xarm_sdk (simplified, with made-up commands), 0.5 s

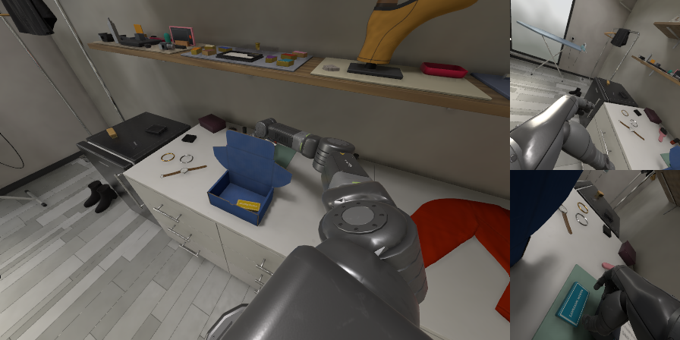R 568 -547 860, 3 -17 -99, 98 19 -1, 33, tips 14 14 124, 15 79 125, 6 43 74, -10 41 66, -21 39 59. L 446 186 1110, 30 -82 -48, -93 -36 3, 96, tips 15 12 123, 21 -106 124, 4 -106 125, -13 -107 122, -28 -104 102. Base. Head -46 43. Camera 62 -61 1413, 50 -53 -69, -71 -70 2
right.set_servo_cartesian([567.6, -547.0, 860.3, -179.6, 9.7, 101.1])
right.set_gripper_position(290)
right.move_thumb(14.4, 13.6, 124.3)
right.move_index(14.6, 79.2, 125.2)
right.move_middle(6.1, 43.4, 74.2)
right.move_ring(-9.7, 40.5, 66.1)
right.move_little(-21.4, 38.6, 59.4)
left.set_servo_cartesian([446.2, 186.5, 1110.2, 175.8, -61.4, -65.0])
left.set_gripper_position(850)
left.move_thumb(15.0, 12.0, 123.1)
left.move_index(21.1, -105.6, 124.2)
left.move_middle(4.0, -106.2, 125.3)
left.move_ring(-12.6, -106.9, 121.5)
left.move_little(-28.1, -104.4, 102.2)
base.move(0.0, 0.0, 0.0)
head.move(-45.7, 42.5)

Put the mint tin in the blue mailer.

right.set_servo_cartesian([569.2, -544.7, 858.9, -179.9, 10.1, 101.4])
right.set_gripper_position(292)
right.move_thumb(14.5, 13.6, 124.3)
right.move_index(14.6, 79.3, 125.3)
right.move_middle(6.2, 43.5, 73.8)
right.move_ring(-9.7, 40.6, 65.8)
right.move_little(-21.2, 38.6, 59.4)
left.set_servo_cartesian([445.5, 186.4, 1110.7, 176.0, -61.5, -65.2])
base.move(0.1, -0.1, 0.0)
